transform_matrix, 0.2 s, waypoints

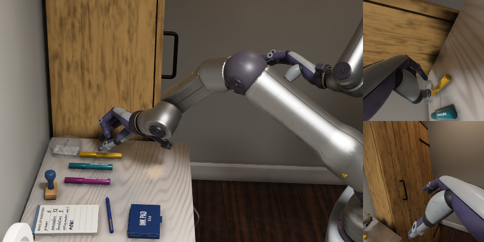R 435 -46 237, 75 38 -54, 64 -63 45, 106, tips 16 -12 136, 28 115 137, 5 116 138, -18 116 134. L 754 274 51, 59 40 -70, -71 67 -21, 8, tips 17 -30 137, 24 -72 138, 5 -37 99, -11 -30 88. Camera -150 1278 843, 48 -74 -47, -82 -57 6
right matrix: 0.170 0.637 0.752 0.435 0.680 -0.628 0.378 -0.046 0.713 0.448 -0.540 0.237; gripper: 0.106; thumb: 0.016 -0.012 0.136; index: 0.028 0.115 0.137; middle: 0.005 0.116 0.138; ring: -0.018 0.116 0.134
left matrix: -0.384 -0.707 0.594 0.754 -0.620 0.674 0.401 0.274 -0.684 -0.215 -0.697 0.051; gripper: 0.008; thumb: 0.017 -0.030 0.137; index: 0.024 -0.072 0.138; middle: 0.005 -0.037 0.099; ring: -0.011 -0.030 0.088

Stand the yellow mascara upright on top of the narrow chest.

right matrix: 0.170 0.637 0.752 0.435 0.681 -0.628 0.378 -0.046 0.713 0.448 -0.540 0.237
left matrix: -0.400 -0.692 0.601 0.758 -0.589 0.697 0.410 0.274 -0.703 -0.190 -0.686 0.050; thumb: 0.017 -0.029 0.137; ring: -0.011 -0.031 0.088
